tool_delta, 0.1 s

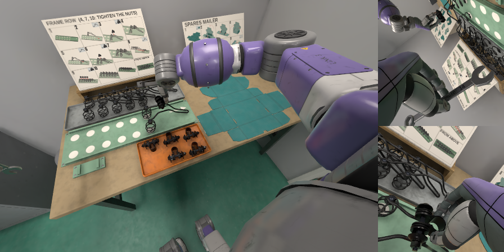R -103 417 444, 0 100 0, -25 0 97, 21, tips 15 28 125, 24 65 126, 6 62 125, -10 43 55. L -508 319 118, -50 0 87, -87 0 -50, 7, tips 14 -37 125, 22 -59 126, 4 -59 125, -10 -41 66. Base. Head -30 55. Camera 558, 0 82 58, 100 0 0

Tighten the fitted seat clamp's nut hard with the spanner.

R498503507499499504485t503526491i497484495m500491496r500500500 L499500500500500500493t501482494i499508497m500507497r500500499 B500500500
